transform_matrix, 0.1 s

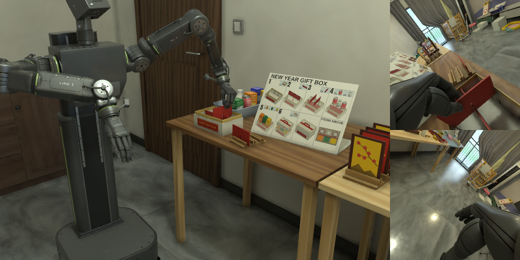R 555 -90 925, 0 0 -100, 100 0 0, 81, tips 13 -10 103, 18 89 104, 3 90 105, -11 90 102, -24 88 86. L 231 590 873, 6 -18 -98, -100 0 -6, 0, tips 11 -34 105, 19 -46 105, 4 -44 106, -8 -36 47, -18 -36 43. Base. Camera 1550 -498 1386, -77 53 -35, 57 82 -2
right matrix: 0.001 1.000 -0.002 0.555 1.000 -0.001 0.000 -0.090 0.000 -0.002 -1.000 0.925; gripper: 0.081; thumb: 0.013 -0.010 0.103; index: 0.018 0.089 0.104; middle: 0.003 0.090 0.105; ring: -0.011 0.090 0.102; little: -0.024 0.088 0.086
left matrix: -0.013 -0.998 0.062 0.231 -0.983 0.001 -0.182 0.590 0.182 -0.063 -0.981 0.873; gripper: 0.000; thumb: 0.011 -0.034 0.105; index: 0.019 -0.046 0.105; middle: 0.004 -0.044 0.106; ring: -0.008 -0.036 0.047; little: -0.018 -0.036 0.043
base: 0.000 0.000 0.000

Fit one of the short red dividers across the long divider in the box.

right matrix: 0.001 1.000 -0.003 0.555 1.000 -0.001 0.000 -0.090 0.000 -0.003 -1.000 0.925
left matrix: -0.013 -0.998 0.062 0.231 -0.983 0.002 -0.183 0.589 0.182 -0.064 -0.981 0.853; thumb: 0.011 -0.047 0.101; index: 0.018 -0.040 0.102; middle: 0.004 -0.037 0.102; ring: -0.008 -0.037 0.047
